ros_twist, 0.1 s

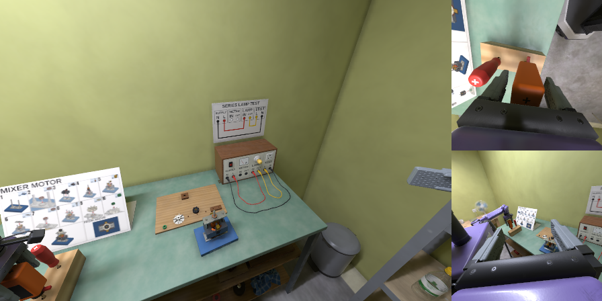R 322 -211 1365, 20 98 -7, 98 -20 1, 94. L 203 597 998, 0 0 -100, -84 -54 0, 72. Base. Camera 138 20 1511, 85 19 -50, 22 -98 0

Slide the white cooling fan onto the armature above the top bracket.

right_twist: {linear: {x: 0.000, y: 0.000, z: 0.000}, angular: {x: 0.00, y: 0.00, z: 0.00}}
right_gripper: {position: 0.094}
left_twist: {linear: {x: 0.024, y: -0.018, z: 0.181}, angular: {x: 0.04, y: 0.05, z: 0.09}}
left_gripper: {position: 0.072}
cmd_vel: {linear: {x: 0.000, y: 0.000}, angular: {z: 0.00}}
